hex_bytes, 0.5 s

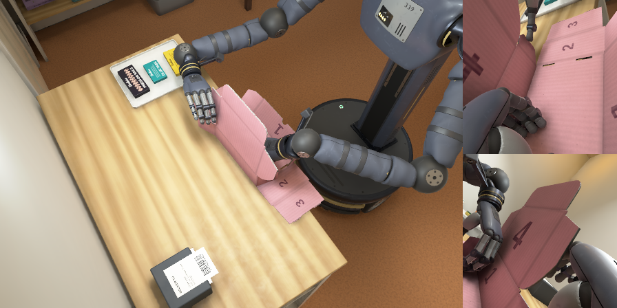R -77 1026 673, 18 63 -75, 25 -77 -59, 72, tips 15 4 125, 21 90 125, 4 90 126, -13 91 122, -27 91 109. L 85 1094 576, -1 100 7, 95 3 -32, 35, tips 17 -23 124, 21 -73 125, 4 -73 125, -12 -75 121, -27 -77 109. Base. Camera 1891, -1 88 47, 100 1 0

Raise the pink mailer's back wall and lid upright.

6C48838FA69C5E28B240D8008008007F28018008008008008008008008008008008008008008008008009B2800800800800800800800800800800800800800800800800800800
